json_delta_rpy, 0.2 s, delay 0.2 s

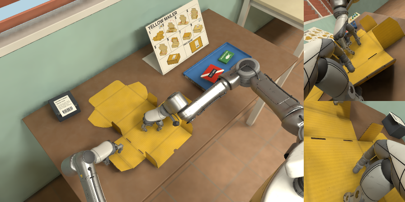R 658 10 799, 0 0 -100, 70 71 0, 28, tips 14 20 134, 16 81 135, 7 47 80, -11 43 72. L 665 235 826, 1 -34 -94, 0 94 -34, 19, tips 16 -26 122, 18 -75 124, 7 -47 80, -11 -43 71. Base. Camera 187 486 1901, 43 -43 -79, -71 -70 0

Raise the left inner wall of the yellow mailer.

{"right": {"grip": 0.29}, "left": {"position": {"x": 0.3, "y": -21.3, "z": 30.9}, "rotation": {"roll": -6.0, "pitch": 0.0, "yaw": 0.1}, "grip": 0.17}}
